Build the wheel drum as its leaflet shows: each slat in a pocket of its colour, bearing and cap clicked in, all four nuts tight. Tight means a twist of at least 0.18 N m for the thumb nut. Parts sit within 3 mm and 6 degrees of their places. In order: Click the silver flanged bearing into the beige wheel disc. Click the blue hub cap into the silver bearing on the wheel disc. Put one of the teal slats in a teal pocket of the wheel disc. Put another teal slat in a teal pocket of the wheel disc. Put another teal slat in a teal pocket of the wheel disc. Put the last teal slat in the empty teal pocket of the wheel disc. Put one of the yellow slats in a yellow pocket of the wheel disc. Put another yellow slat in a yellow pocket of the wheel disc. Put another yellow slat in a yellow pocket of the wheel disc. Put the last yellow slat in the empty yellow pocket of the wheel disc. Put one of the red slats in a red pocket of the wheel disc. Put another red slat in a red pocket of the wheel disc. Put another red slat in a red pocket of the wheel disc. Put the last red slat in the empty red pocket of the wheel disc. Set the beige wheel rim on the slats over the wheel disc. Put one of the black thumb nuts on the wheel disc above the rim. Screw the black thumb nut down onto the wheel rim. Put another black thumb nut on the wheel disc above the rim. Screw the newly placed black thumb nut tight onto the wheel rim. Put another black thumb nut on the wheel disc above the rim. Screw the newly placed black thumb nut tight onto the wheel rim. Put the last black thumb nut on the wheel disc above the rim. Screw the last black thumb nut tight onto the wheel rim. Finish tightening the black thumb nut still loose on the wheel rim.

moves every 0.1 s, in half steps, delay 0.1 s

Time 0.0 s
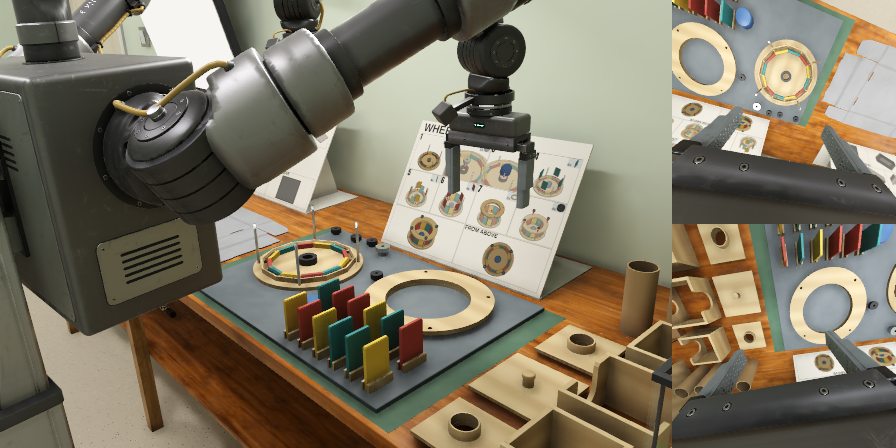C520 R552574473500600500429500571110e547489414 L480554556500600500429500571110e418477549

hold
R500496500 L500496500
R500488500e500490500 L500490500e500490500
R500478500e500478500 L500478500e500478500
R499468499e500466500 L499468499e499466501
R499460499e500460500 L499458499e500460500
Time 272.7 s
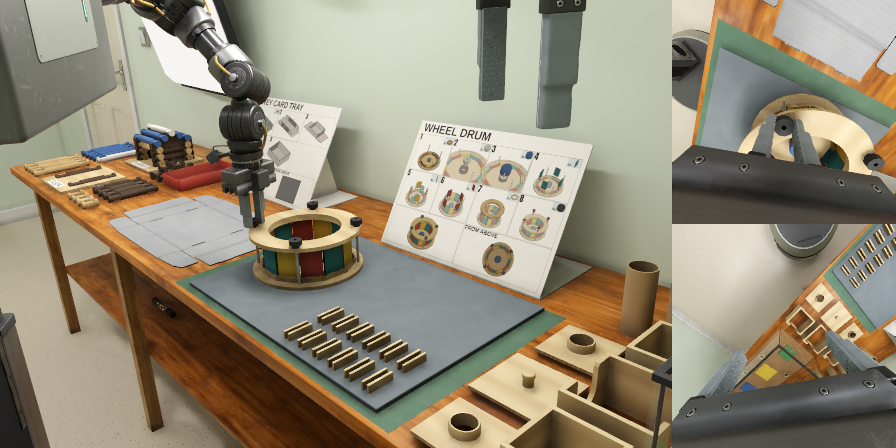C520 R535521370500600500488500599110e494435326 L448609554500600500569500572024e414497583

L500506500500612500500e507498499
L500504500500610500500
L500504500500608500500
L500504500500610500500
L500504500500610500500
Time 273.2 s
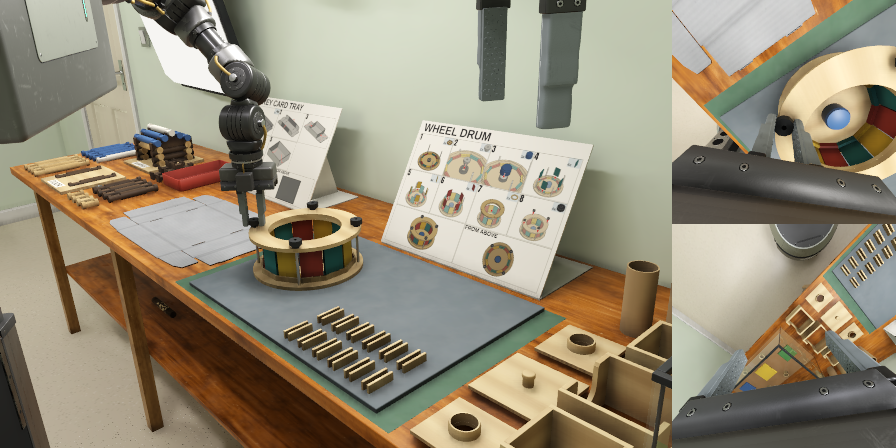C520 R535521370500600500488500599110e494435326 L448609554500600500598500482024e414496583

L500504500500610500500e506494501
L500504500499610502500
L500504500499610502500
L500504500500608500500
L500504500500610500500
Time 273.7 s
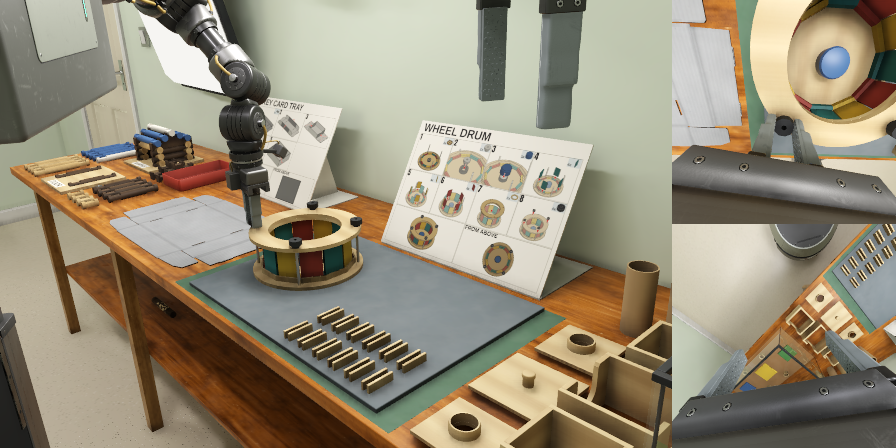C520 R535521370500600500488500599110e494435326 L448609554500600500539500408024e415495583

L500504500500610500500
L500504500500610500500
L500504500499610502500e510498499
L500504500499610502500
L500504500500610500500
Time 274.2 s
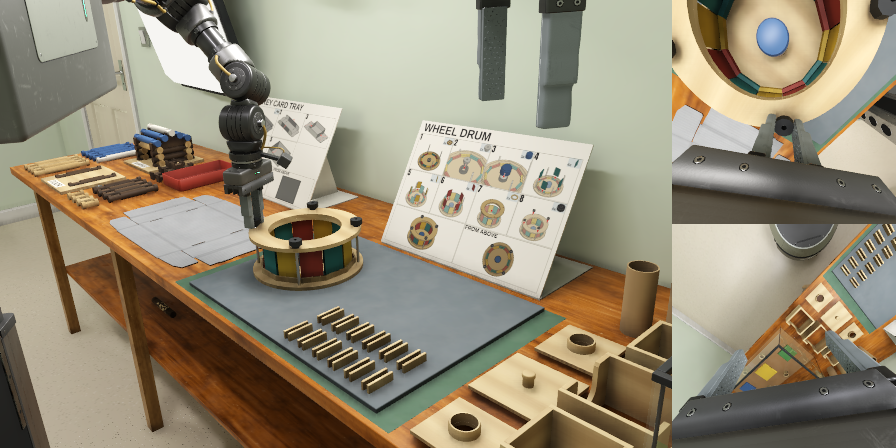C520 R535521370500600500488500599110e494435326 L448609554500600500445500417024e416495583

L500504500499610502500
L500504500499610502500
L500504500500610500500e509494500
L500504500500604500510
L500504500499566502500
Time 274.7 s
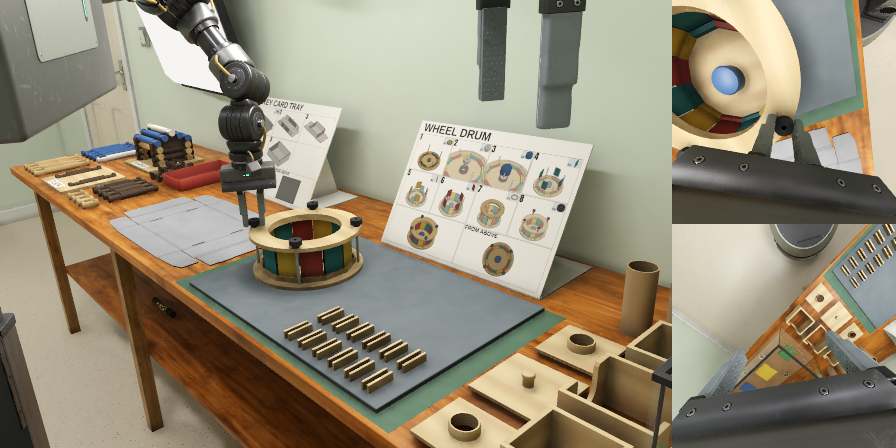C520 R535521370500600500488500599110e494435326 L448609554500600500400500499024e417494583

L500504500499526502500
hold
L500500500500498500500
L500494500500484500500
L498490499500466500500
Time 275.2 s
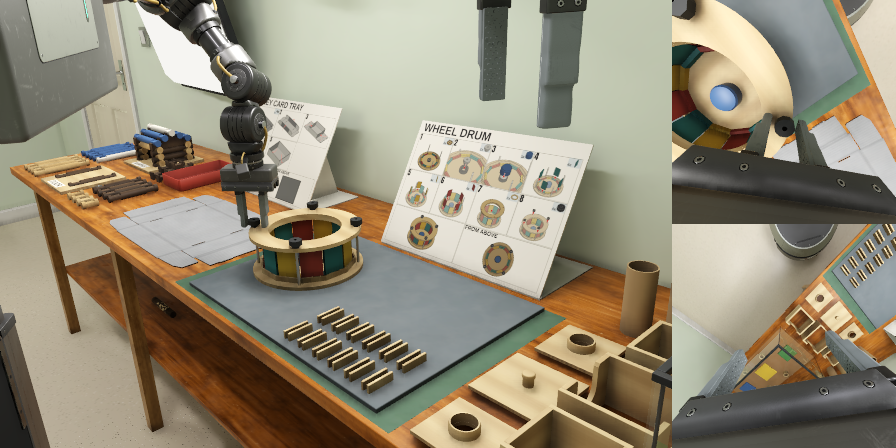C520 R535521370500600500488500599110e494435326 L448610554500600500402500517034e418494583

L498492499500434500500
L501498498500406500500
L500500500500390500500
L500500500500386500500
L500500500502388501500
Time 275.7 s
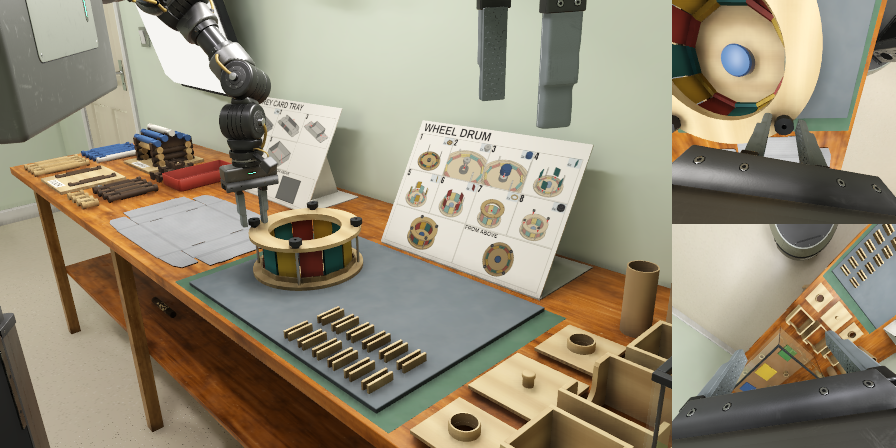C520 R535521370500600500488500599110e494435326 L448609554500600500415500447034e416494583

L500500500502388501500
L500500500501388498500e503498499
L500500500500388500500
L501500498500388500500
L498500499500388500500
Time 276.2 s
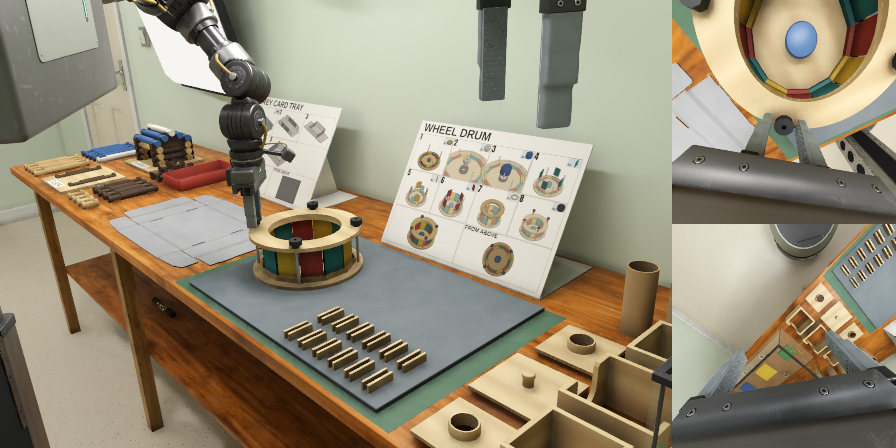C520 R535521370500600500488500599110e494435326 L448609554500600500502500400034e416494583

L500500500500388500500
L500500500500386500500
L500500500500388500500
L500500500500388500500
L500498500502388501500
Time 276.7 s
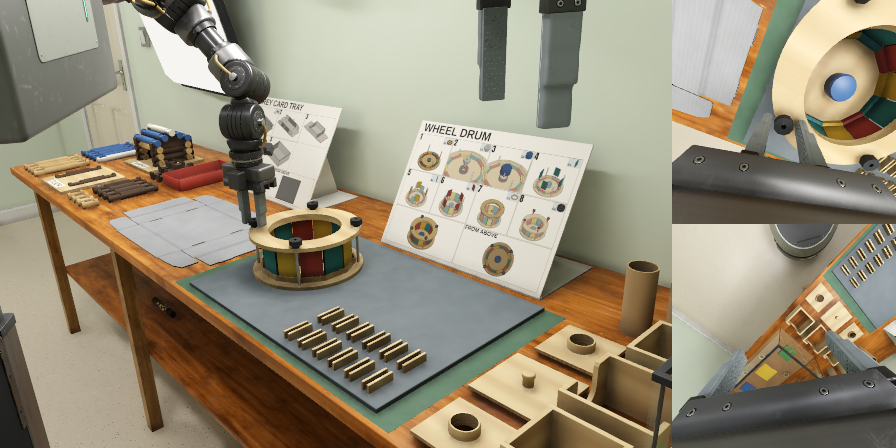C520 R535521370500600500488500599110e494435326 L448609554500600499586500450034e414495583

L500498500502388501500e504498500
L500500500500388500500
L500500500500388500500
L497500501500388500500
L500500500500388500500
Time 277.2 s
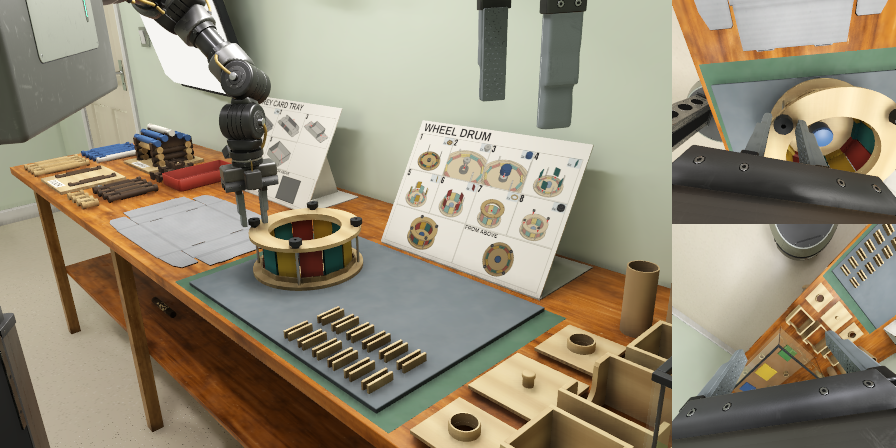C520 R535521370500600500488500599110e494435326 L448609554500600500588500547034e414496583

L501500498500388500500
L500500500500388500500
L500500500500388500500e502496501
L500500500500388500500
L501500498500388500500
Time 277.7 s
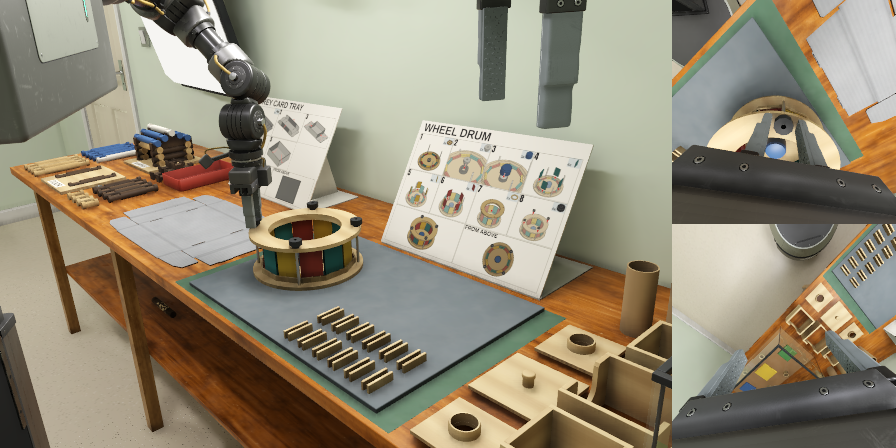C520 R535521370500600500488500599110e494435326 L448609554500600500506500600034e413496583

L498500499500388500500
L500500500500388500500
L500500500500396500500
L500500500500434500500
L500500500500474500500
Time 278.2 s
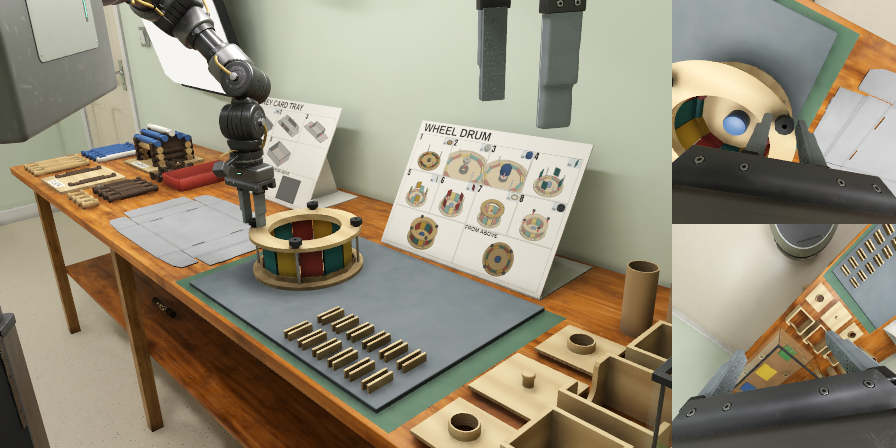C520 R535521370500600500488500599110e494435326 L448609554500600500421500562034e413497583

hold
L498498499500500500500
hold
L500500500
L500500500500500500466
L500500500
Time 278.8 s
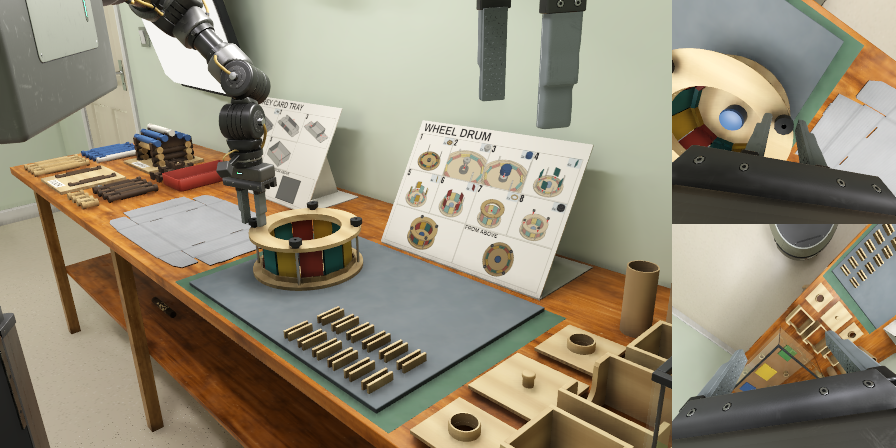C520 R535521370500600500488500599110e494435326 L448609554500600500418500558034e413497583

hold
hold
L500500500500502500500
L500502500500512500500
L500504500500528500500
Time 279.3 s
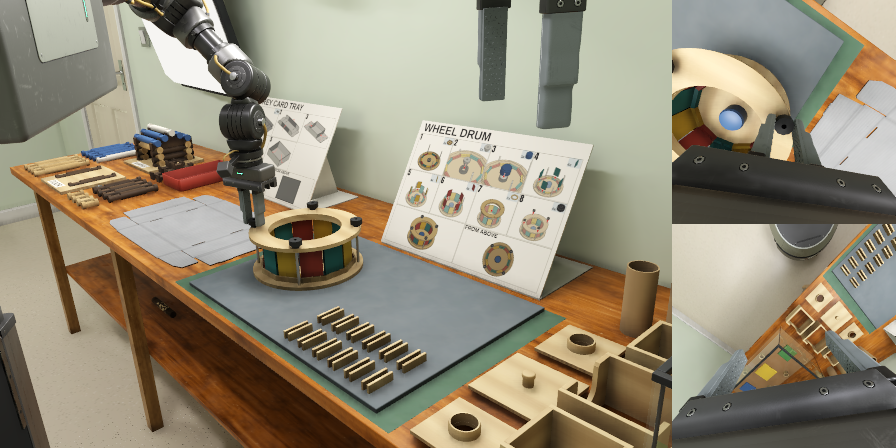C520 R535521370500600500488500599110e494435326 L448609554500600500418500558024e413497583

L500504500500562500500
L500504500500594500500e507498499
L500504500500612500500
L500504500500614500500
L500504500500616500500
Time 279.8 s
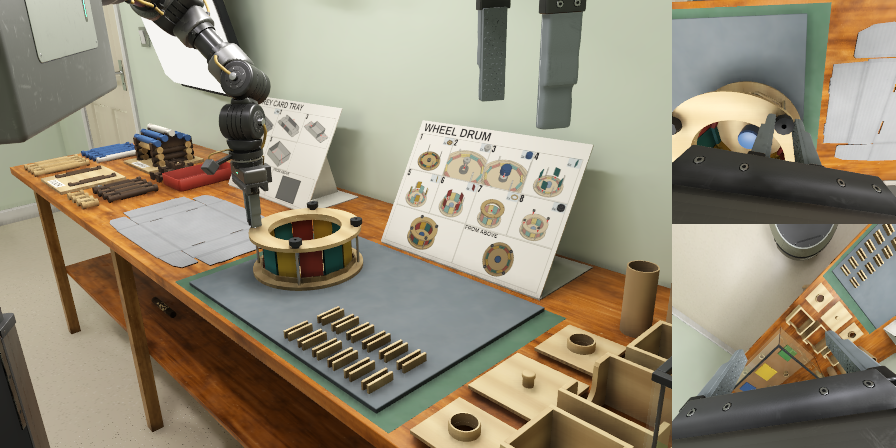C520 R535521370500600500488500599110e494435326 L448609554500600500467500594024e413497583

L500504500500616500500
L500504500500616500500
L500504500500616500500e507496499
L500504500500614500500
L500504500499616502500
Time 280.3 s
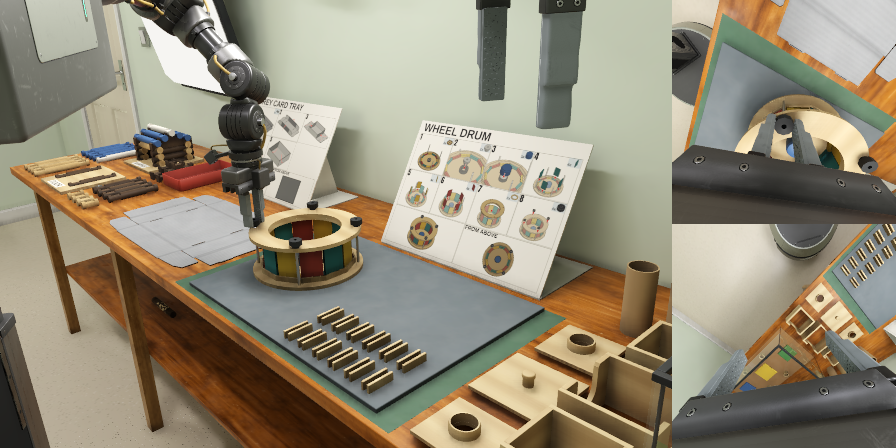C520 R535521370500600500488500599110e494435326 L448609554500600500565499576024e414496583

L500504500499614502500
L500504500500614500500
L500504500500616500500
L500504500500616500500e509494500
L500504500500614500500
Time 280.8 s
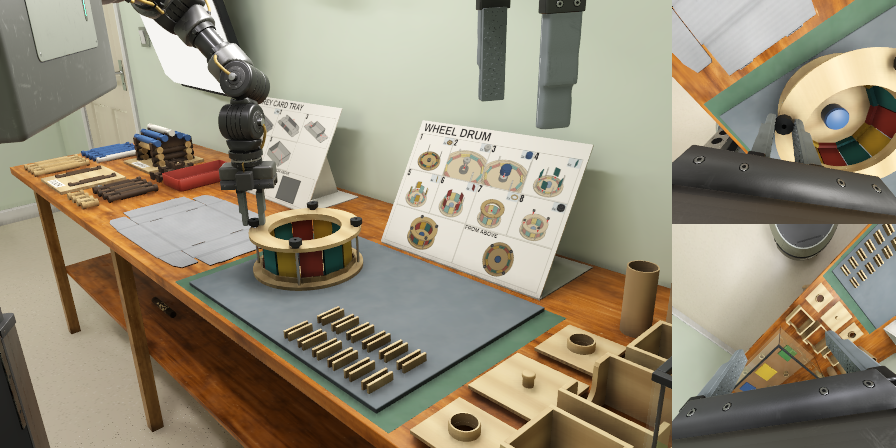C520 R535521370500600500488500599110e494435326 L448609554500600500598500483024e414496583

L500502500500616500500
L500502500500616500500
L500502500500616500500
L500502500500616500500
L500502500500616500500
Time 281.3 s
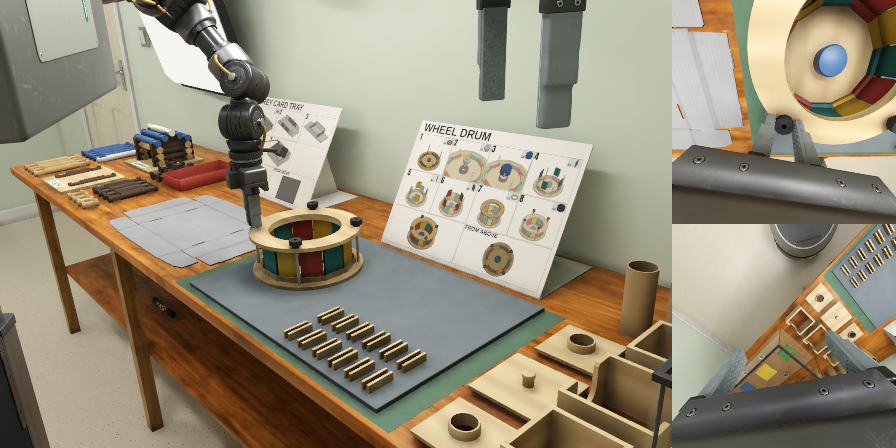C520 R535521370500600500488500599110e494435326 L448609554500600500535500406024e415495583

L500502500500616500500
L500502500500614500500e510496499
L500502500500614500500
L500502500500616500500
L500502500500616500500
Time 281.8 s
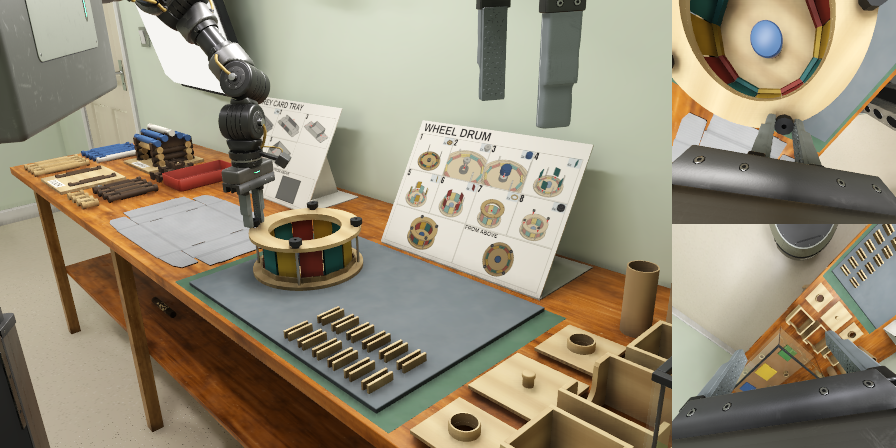C520 R535521370500600500488500599110e494435326 L448609554500600500437500422024e416494583

L500502500500610500500
L500502500500598500500
L500502500500582500500
L500502500500572500510e517492498
L500502500500548500500
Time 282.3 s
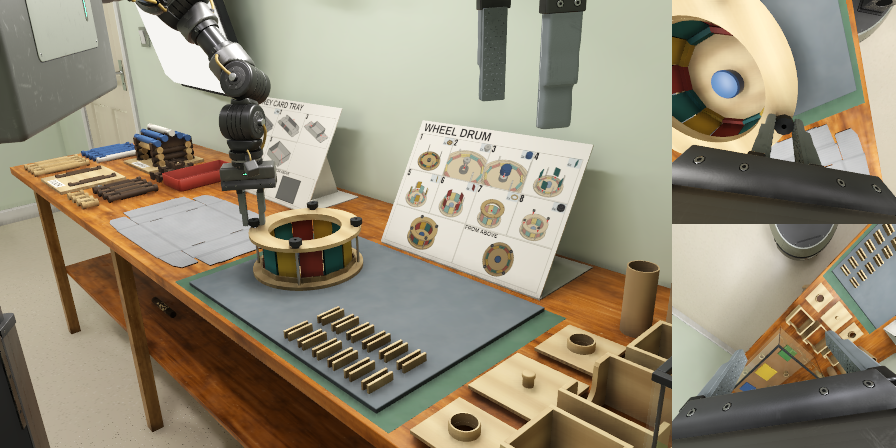C520 R535521370500600500488500599110e494435326 L448609554500600500400500503024e416494583

hold
L500500500500504500500
hold
L500498500500488500500
L500498500500470500500
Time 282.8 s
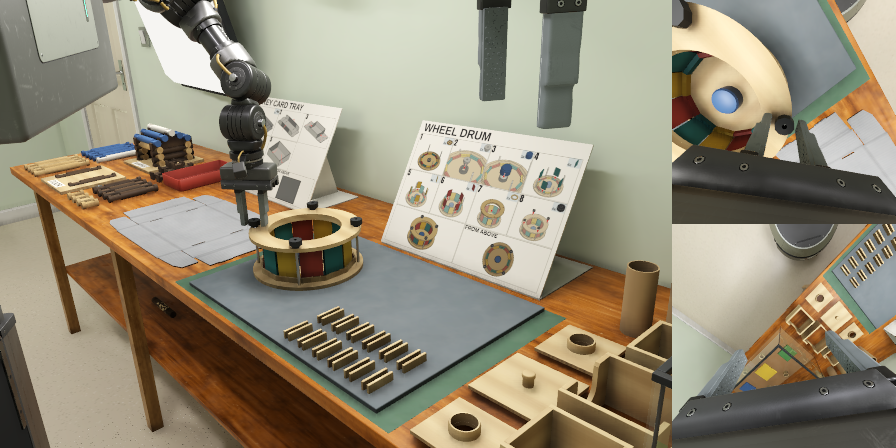C520 R535521370500600500488500599110e494435326 L448609554500600500403500525034e418493583

L498498499500438500500
L498500499500408500500e504502497
L500500500500394500500
L503500499500388500500
L500500500500388500500
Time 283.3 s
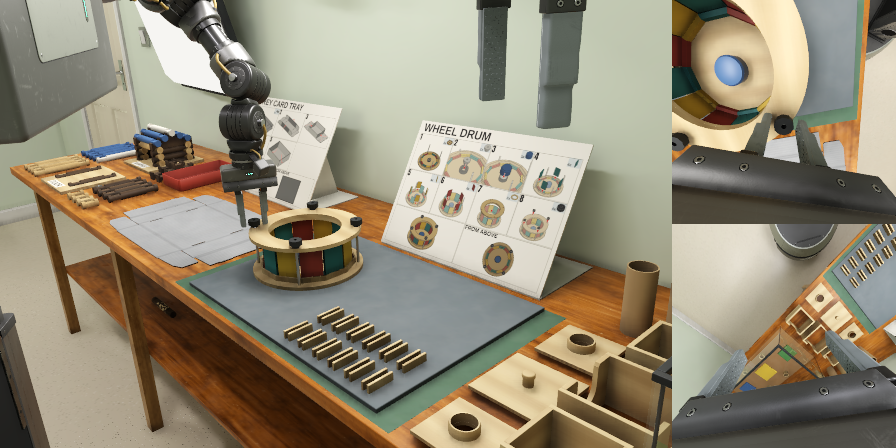C520 R535521370500600500488500599110e494435326 L448609554500600500407500464034e418493583

L498500499500388500500
L500500500500388500500
L500500500500388500500e503500499
L500500500502388501500
L500498500500388500500
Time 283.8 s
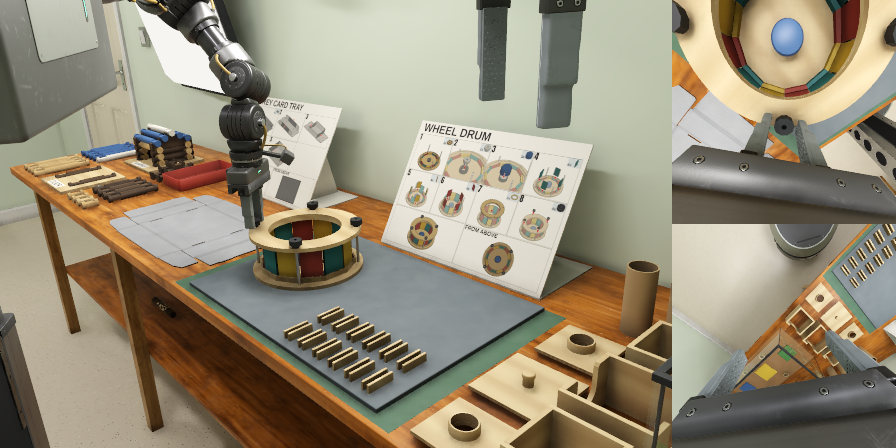C520 R535521370500600500488500599110e494435326 L448609554500600500482500402034e417494583

L498500499500386500500
L500500500500386500500
L500500500500388500500
L500500500500388500500
L500500500500388500500e501502498
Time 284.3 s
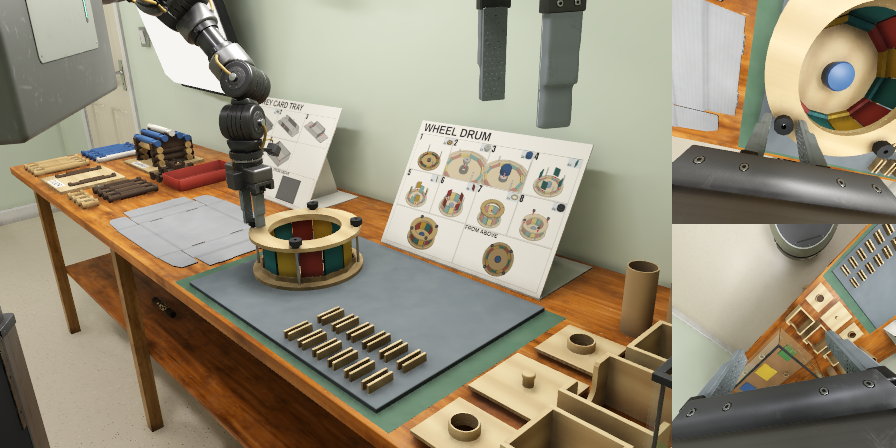C520 R535521370500600500488500599110e494435326 L448609554500600500575500433034e416495583

L500500500500388500500
L500500500500388500500
L500500500500388500500
L500498500500388500500
L500498500500386500500e504496500
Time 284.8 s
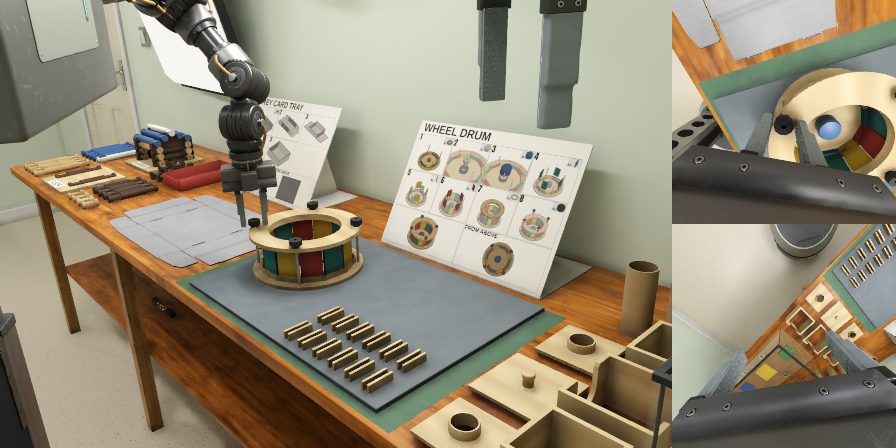C520 R535521370500600500488500599110e494435326 L448609554501600500596499529034e415495583

L500500500500388500500
L500500500500388500500
L498500499499388502500
L500500500500388500500
L500500500500388500500
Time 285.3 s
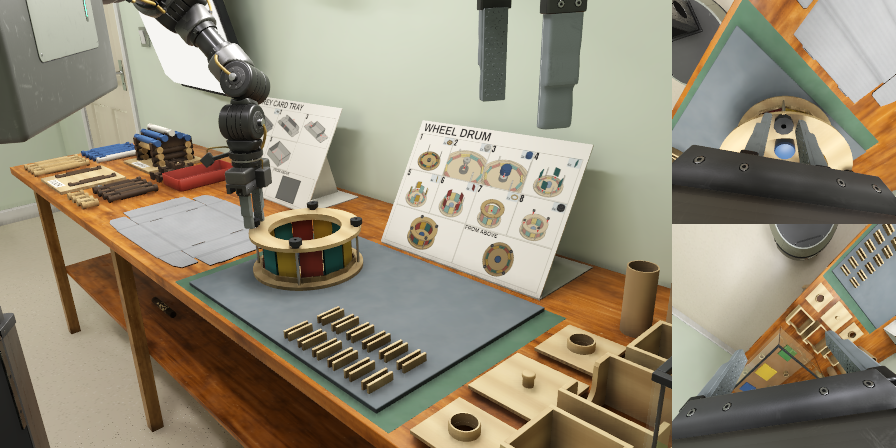C520 R535521370500600500488500599110e494435326 L448609554500600500525500597034e415495583

L500500500500388500500
L500500500500388500500
L500500500500392500500
L498500499500426500500e502496501
L500498500500468500500
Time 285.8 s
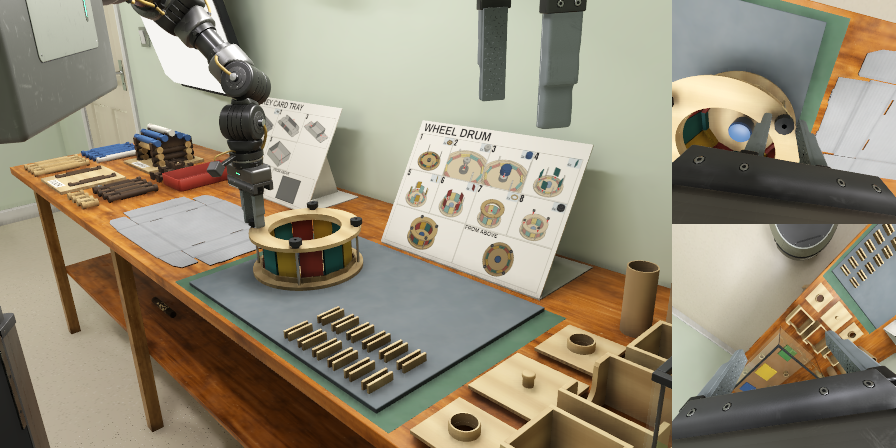C520 R535521370500600500488500599110e494435326 L448609554500600500431500572034e414497583

hold
hold
L500500500500500500466
hold
hold
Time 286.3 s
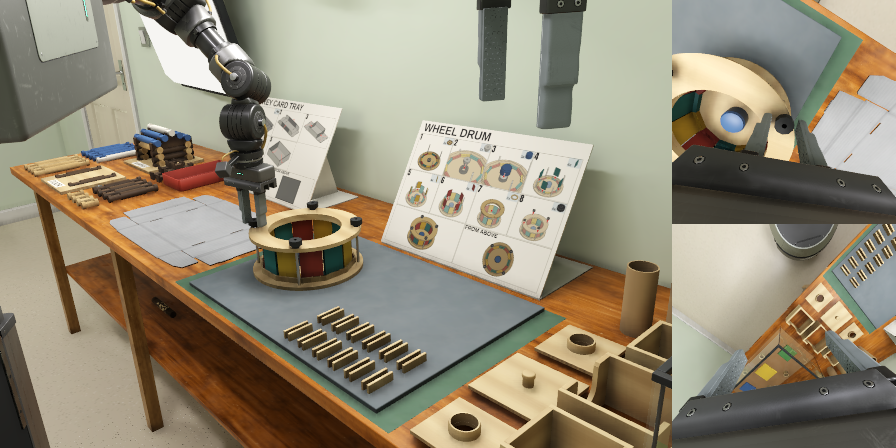C520 R535521370500600500488500599110e494435326 L448609554500600500421500562030e414496583

hold
L500500500500502500500
L500502500500510500500
L500504500500522500500
L500504500500554500500
L500504500500588500500
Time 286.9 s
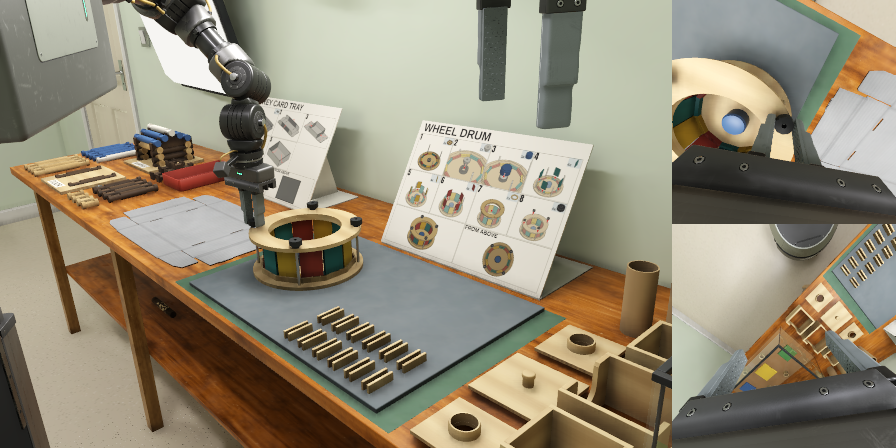C520 R535521370500600500488500599110e494435326 L448609554500600500426500567025e414496583

L500504500500606500500
L498504499500610500500
L500504500500612500500
L500504500500612500500e509494500
L500504500499612502500
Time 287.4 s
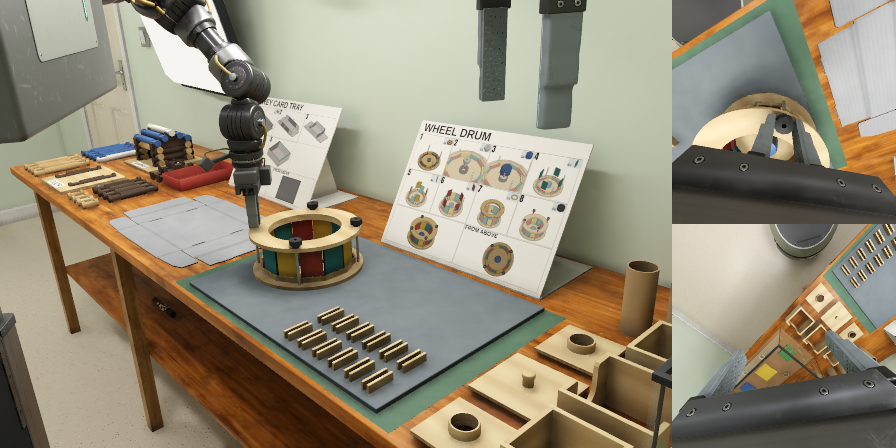C520 R535521370500600500488500599110e494435326 L448609554500600501507499600025e414496583

L500504500499612502500
L500504500499612502500
L499504502500612500500
L499504502500612500500
L499504502499612502500
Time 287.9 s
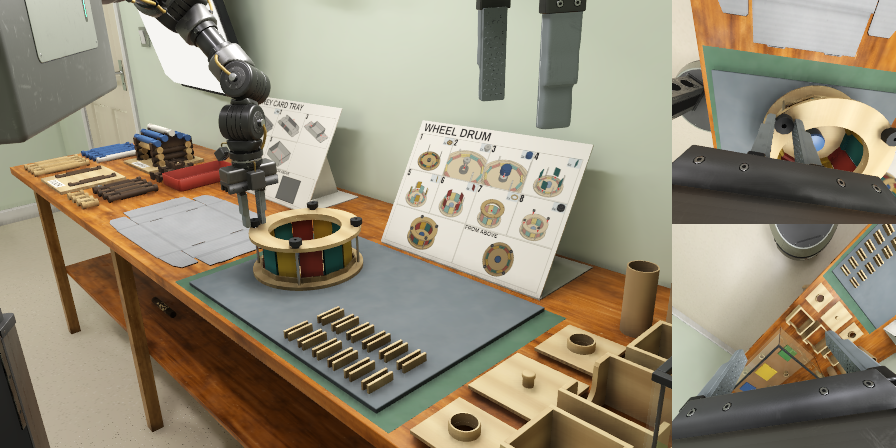C520 R535521370500600500488500599110e494435326 L448609554500600500588499548025e415495583

L499504502499612502500
L502504501499612502500e509496500
L502504501500610500500
L502504501500612500500
L502504501500612500500
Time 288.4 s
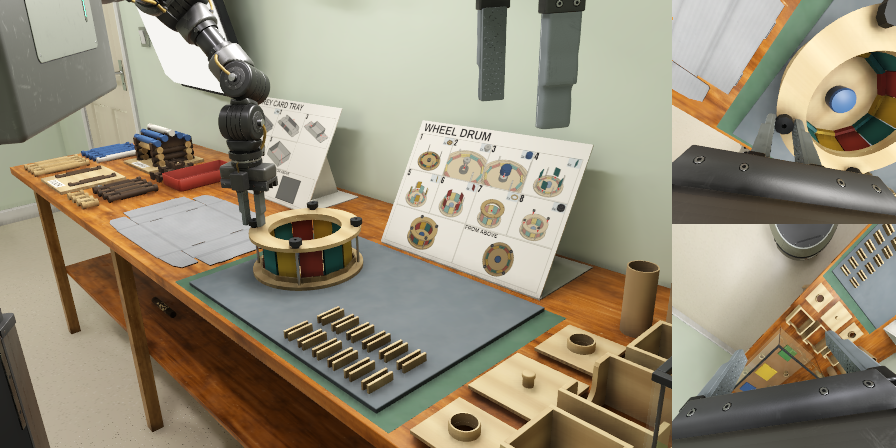C520 R535521370500600500488500599110e494435326 L448609554500600500587500451025e416494583

L502504501500612500500
L502504501500612500500e509494500
L502504501500610500500
L502502501500612500500
L503502499500614500500
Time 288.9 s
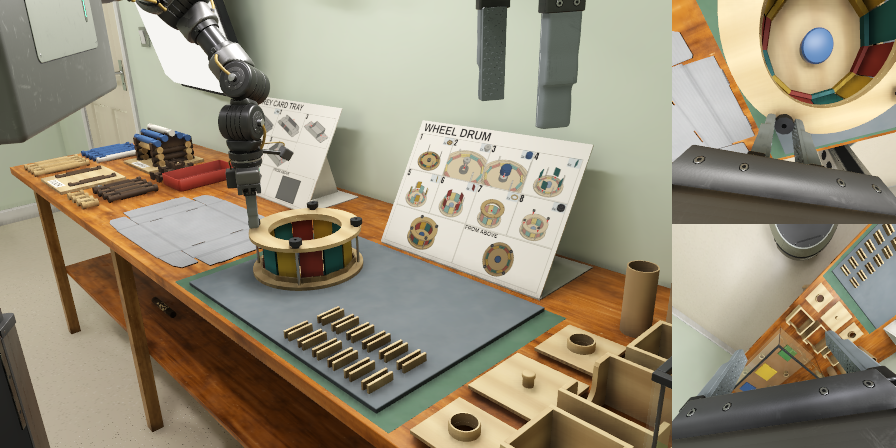C520 R535521370500600500488500599110e494435326 L448609554500600500506500400025e417494583

L503502499500612500500
L503502499500612500500
L503502499500612500500e513496498
L501502498500612500500
L501502498500612500500
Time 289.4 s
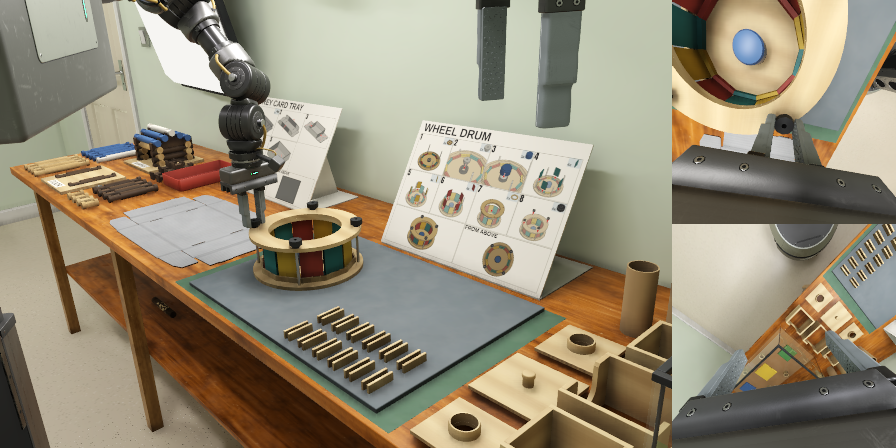C520 R535521370500600500488500599110e494435326 L448609554500600500418500442025e418493583

L501502498500608500510
L501502498500576500509
L501502498500534500500
hold
hold
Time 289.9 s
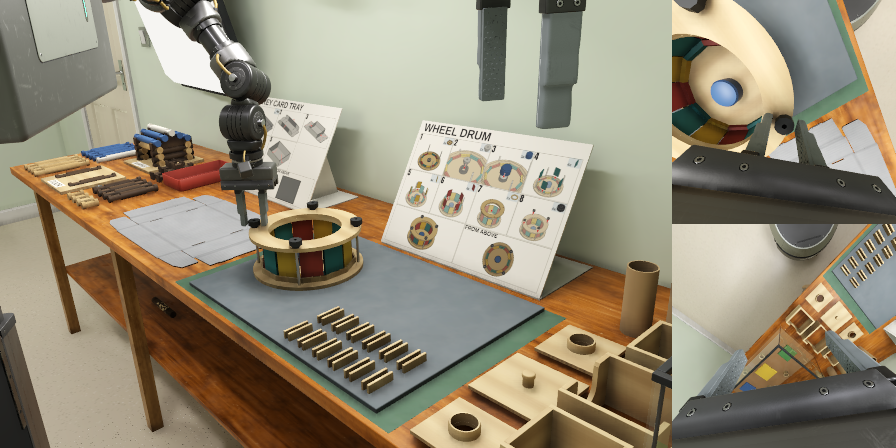C520 R535521370500600500488500599110e494435326 L448609554500600500401500512034e418493583

L500500500500486500500
L500498500500470500500
L500498500500440500500
L498498499500410500500
L498500499500392500500e500500500
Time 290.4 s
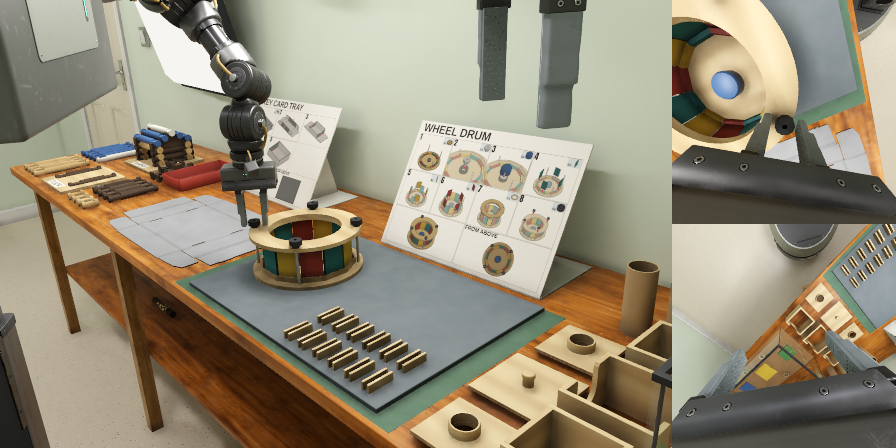C520 R535521370500600500488500599110e494435326 L448609554500600500400500490034e418493583

L500500500500388500500
L500500500500388500500
L500500500500388500500
L500500500500388500500
L500500500500388500500
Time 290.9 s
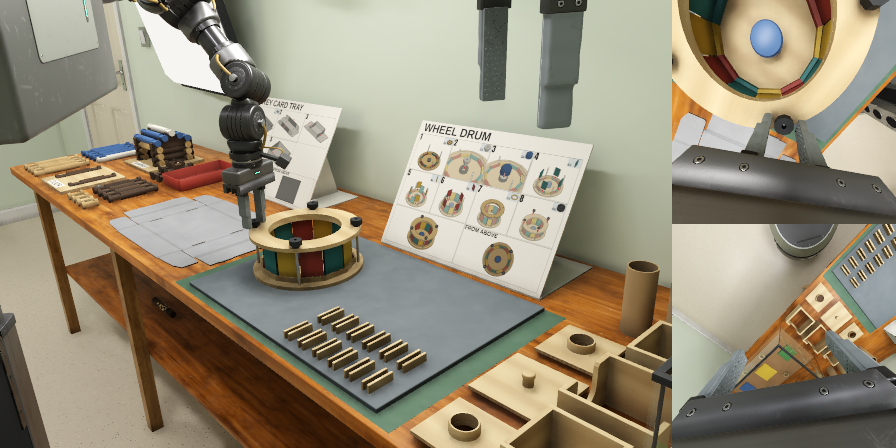C520 R535521370500600500488500599110e494435326 L448609554500600500455500411034e417494583

L500500500500388500500e504502497
L500500500502388501500
L501500498500386500500
L498500499500386500500
L500498500500388500500
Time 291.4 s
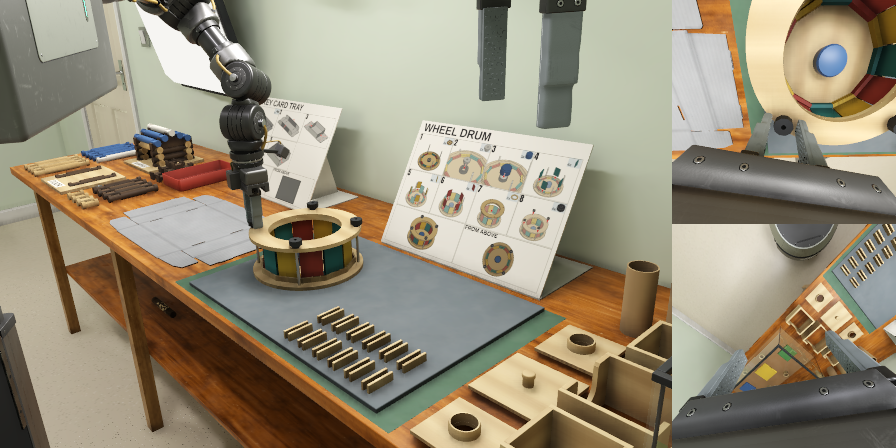C520 R535521370500600500488500599110e494435326 L448609554500600500553500415034e417494583

L500498500500388500500
L500500500500388500500e503500499
L500500500500388500500
L500500500500388500500
L497500501500386500500
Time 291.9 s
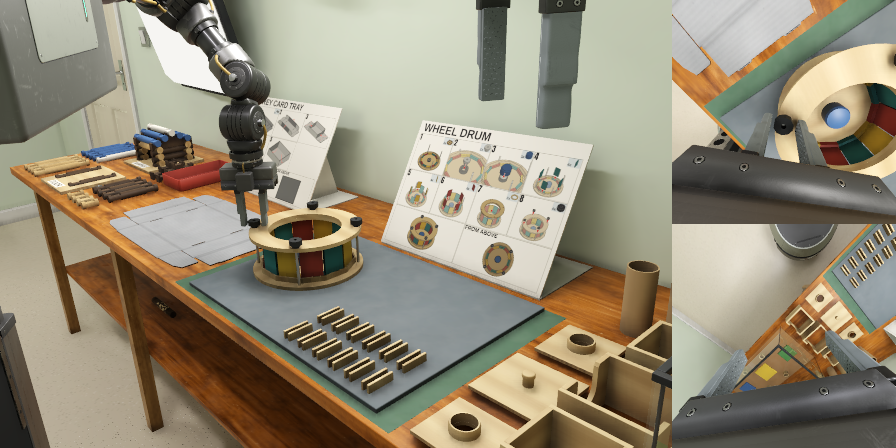C520 R535521370500600500488500599110e494435326 L448609554500600500600500500034e416495583

L500500500500386500500
L500500500500388500500
L500500500500390500500
L500500500500388500500e504496500
L500500500499386502500
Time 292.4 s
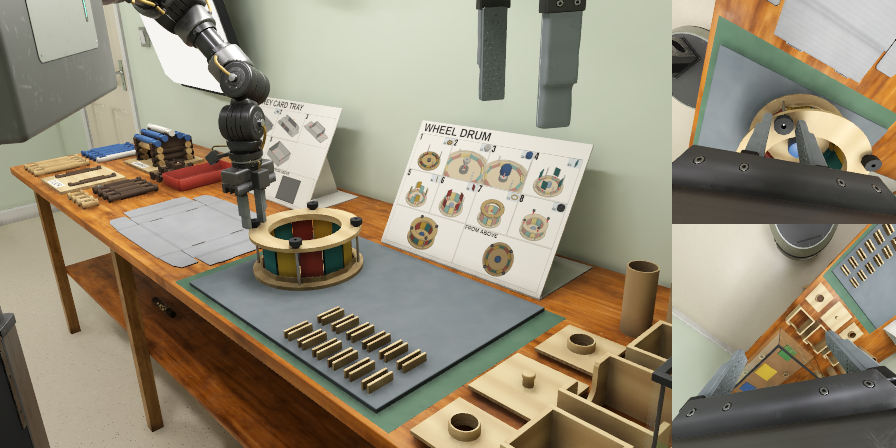C520 R535521370500600500488500599110e494435326 L448609554501600500552500586034e414496583

L501498498500388500500
L498500499500388500500
L498500499500388500500
L500500500500388500500
L500500500500392500500
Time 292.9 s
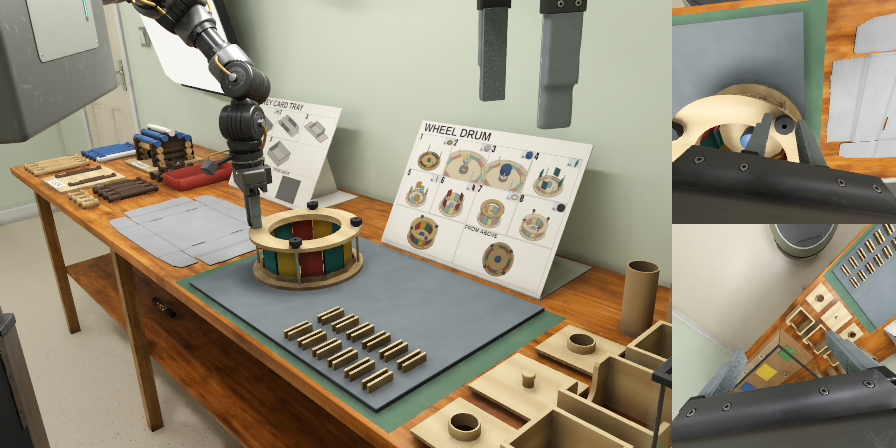C520 R535521370500600500488500599110e494435326 L448609554500600500453500588034e414496583

L500500500500424500500
hold
L500498500500494500500
hold
L500500500
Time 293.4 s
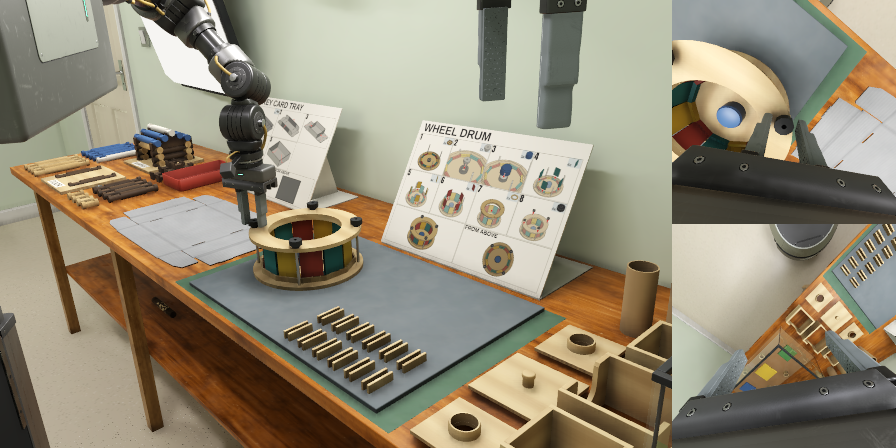C520 R535521370500600500488500599110e494435326 L448609554500600500414500552034e414497583

L500500500500512500500
L500500500500526500500
L500500500500544500500
L500500500500560500500e507496499
L500500500500558500500
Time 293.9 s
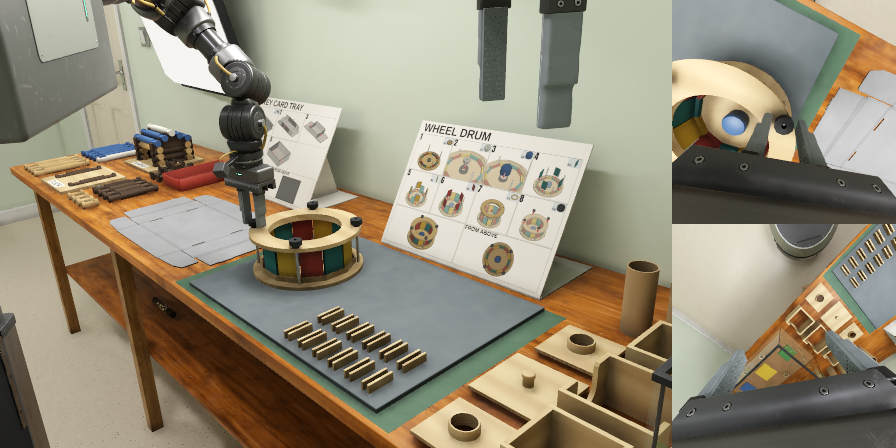C520 R535521370500600500488500599110e494435326 L448609554500600500429500570034e414497583

L500500500500544500466
L500500500500524500500
L500500500500510500500
hold
hold
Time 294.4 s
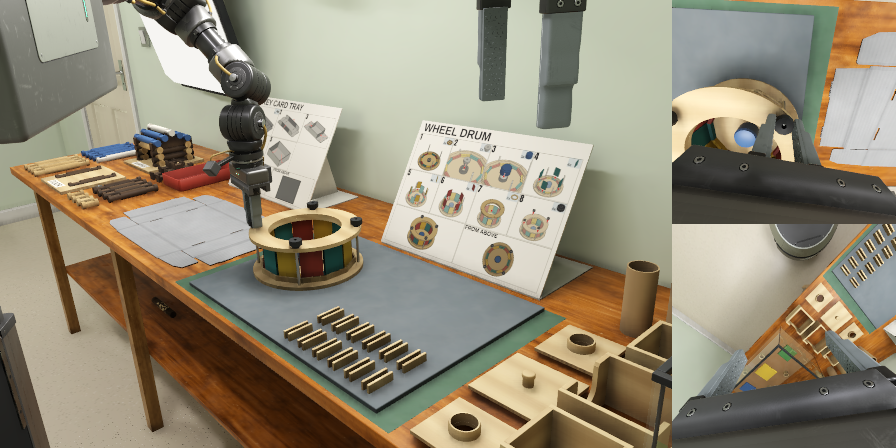C520 R535521370500600500488500599110e494435326 L448609554500600500451500587024e414496583

L500500500500508500500
L500502500500522500500
L500502500500552500500
L500502500500584500500
L500502500500602500500
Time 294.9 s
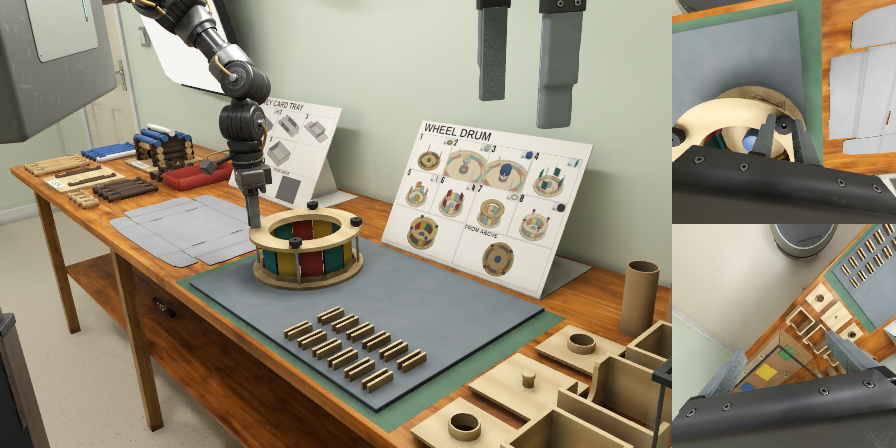C520 R535521370500600500488500599110e494435326 L448609554500600500476500597024e415496583

L500502500500606500500
L500502500500606500500e507496499
L500502500499606502500
L500502500499606502500
L500502500500606500500
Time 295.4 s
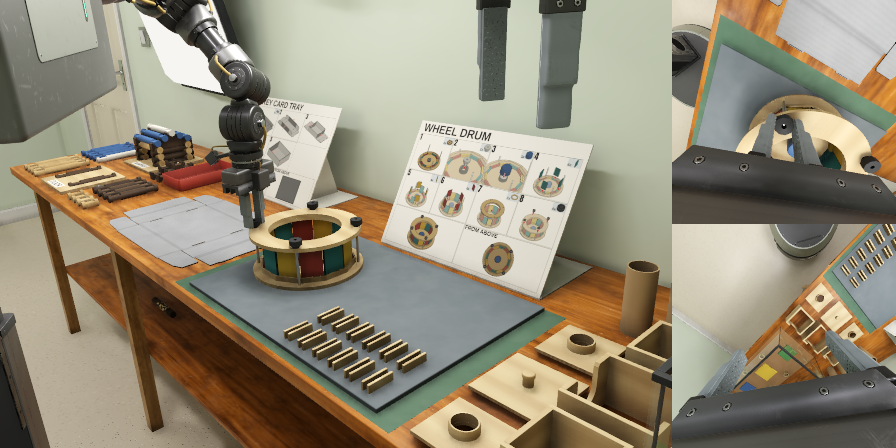C520 R535521370500600500488500599110e494435326 L448609554500600500566500575024e415495583

L500502500500606500500
L500502500499608502500
L500502500499608502500e507498499
L500502500500608500500
L500502500500606500500
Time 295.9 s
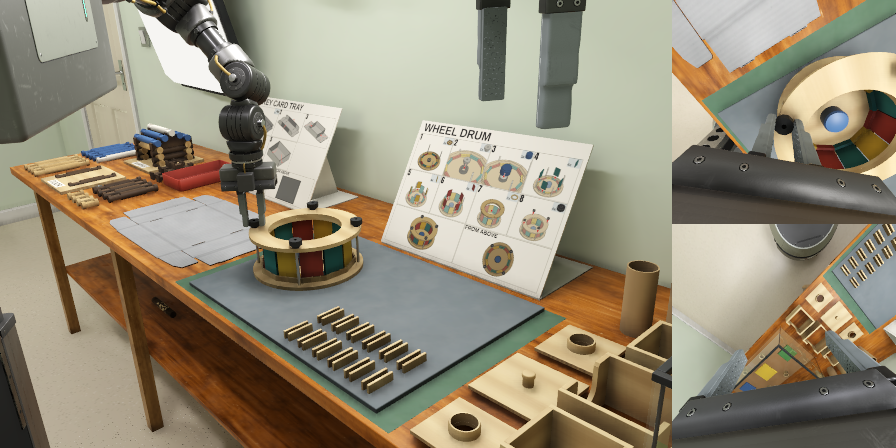C520 R535521370500600500488500599110e494435326 L448609554500600500599500488024e415495583

L500502500500606500500
L500502500500606500500e510496499
L500502500500606500500
L500502500500606500500
L500502500500608500500
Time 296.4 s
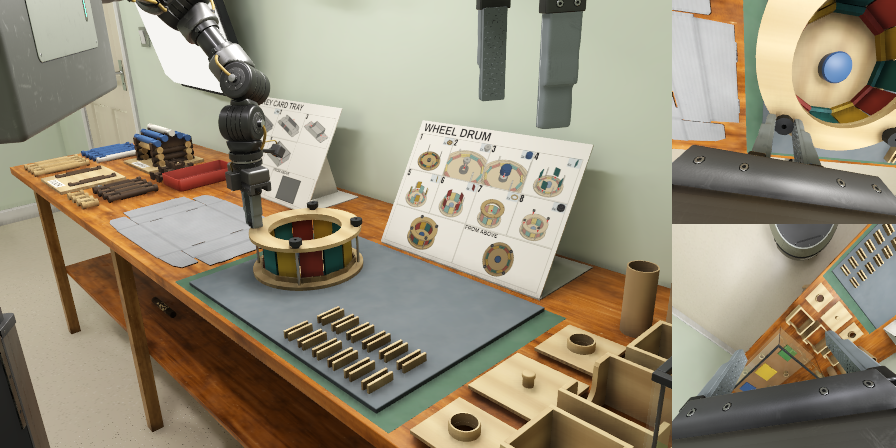C520 R535521370500600500488500599110e494435326 L448609554500600500547500412024e417494583

L500502500500608500500
L500502500500604500500
L500502500500572500500
hold
L500502500500506500500
